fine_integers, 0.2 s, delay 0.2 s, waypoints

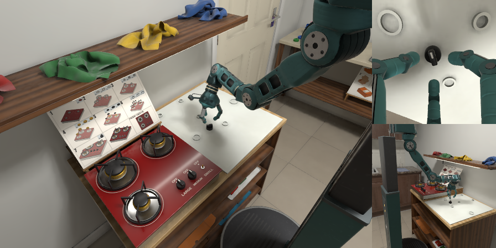R 518 -88 84, 4 1 -100, 11 -99 0, 48, tips 0 -32 153, 28 16 152, -28 16 152. Base. Camera -42 585 834, 55 -50 -67, -71 -70 -6
51767,-8806,8390,-31315,-1747,-610,4826,0,-3231,15259,2787,1609,15247,-2840,1640,15233,0,0,0

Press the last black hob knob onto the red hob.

51114,-8937,6899,-31349,-2143,-165,4856,0,-3269,15258,2829,1674,15279,-2850,1599,15259,36,0,8
